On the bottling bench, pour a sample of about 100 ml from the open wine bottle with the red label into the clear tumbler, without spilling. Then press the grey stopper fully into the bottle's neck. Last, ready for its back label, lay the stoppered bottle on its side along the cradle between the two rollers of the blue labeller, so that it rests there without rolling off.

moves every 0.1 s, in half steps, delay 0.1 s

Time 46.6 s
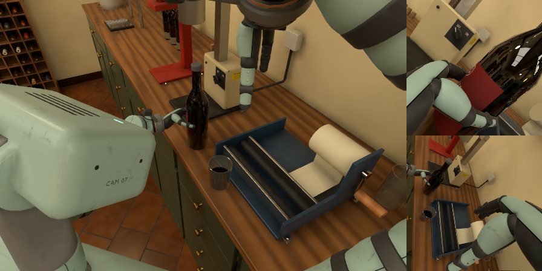C542 R515543325500600500529500596081t513490603i518589604m503590605e561542273 L493636426593500463463500407067t513497605i518416606m503421605e410657358

hold
hold
L501492496
L501484496
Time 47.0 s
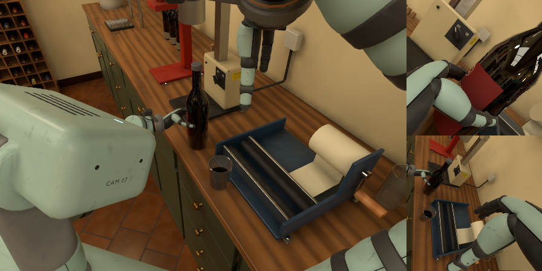C542 R515543325500600500529500596081t513490603i518589604m503590605e561542274 L493636426593500463463500407065t513497605i518418606m503421605e410657358

L500470498
L498448498
L497430496i500515502m501512499
L497420496
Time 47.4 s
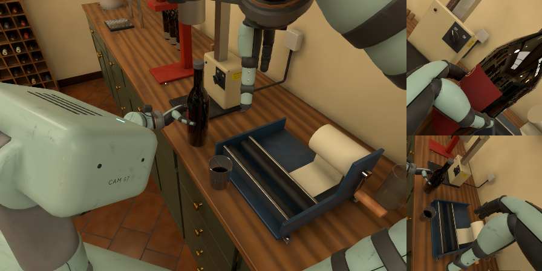C542 R515543325500600500529500596081t513490603i518589604m503590605e561542273 L494631426593500463463499407065t509497604i517418606m503420605e409656360

L499418496
L503422494504502501500t507467494
L509430489505504505500
L521440481511506511500
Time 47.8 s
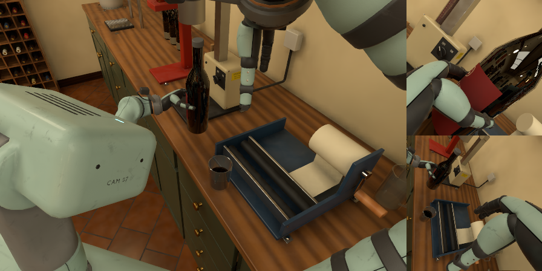C542 R515543325500600500529500596081t513490603i518589604m503590605e561542273 L494614425592502462462501408065t510497604i517418606m503420605e408647367

L532452472516508516500
L539462465519512521500
L546468460521514523500
L550468458523514523500
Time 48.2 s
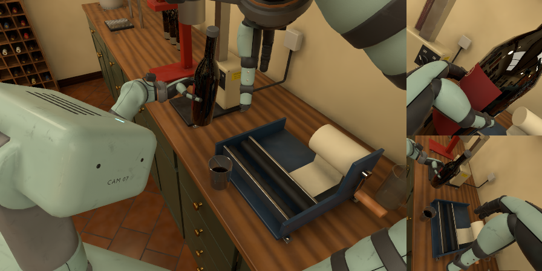C542 R515543325500600500529500596081t513490603i518589604m503590605e561542273 L502606419588519456455506411065t511497604i517418606m503420605e411637372

L550470458523514525500
L548472456523514525500
L548474458525514525500
L548484460525514525500
